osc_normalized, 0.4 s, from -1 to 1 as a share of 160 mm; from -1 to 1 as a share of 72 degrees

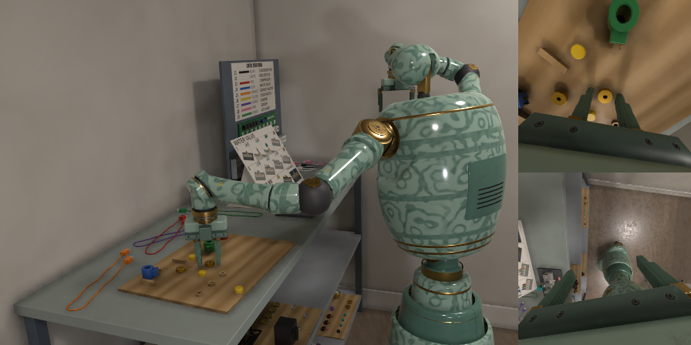R 408 -236 332, 0 0 -100, -57 -82 0, 110. L 201 724 26, 2 0 -100, -48 -88 -1, 39. Base. Camera -852 1180 537, 83 -50 -23, -53 -85 -6

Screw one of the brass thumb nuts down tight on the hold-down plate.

[0.000, 0.000, 0.000, 0.000, 0.000, 0.000, -1.00, -0.003, 0.003, -0.009, 0.000, 0.000, 0.000, 0.99, 0.000, 0.000, 0.000]
